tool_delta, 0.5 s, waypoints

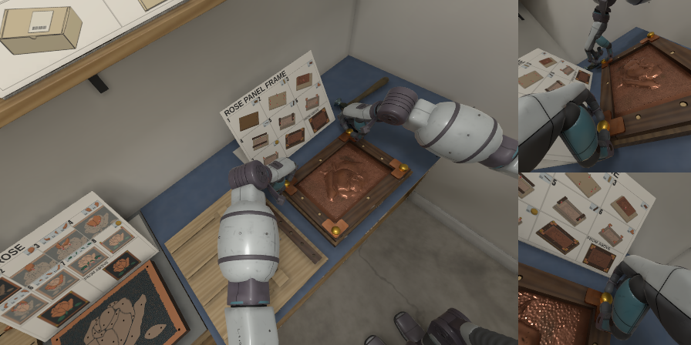R 229 761 622, -3 100 3, -45 -4 89, 8, tips 24 38 132, 27 79 135, 9 54 80. L -31 760 417, 2 100 4, -58 5 -81, 9, tips 25 -37 133, 26 -78 135, 9 -55 80. Base. Camera 1607, -14 84 53, 99 16 0

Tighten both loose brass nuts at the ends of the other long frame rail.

R499497500498493614492t501504499i501495498m500500500 L503498502501507614491t500495499i500505499m500500500 B500500500
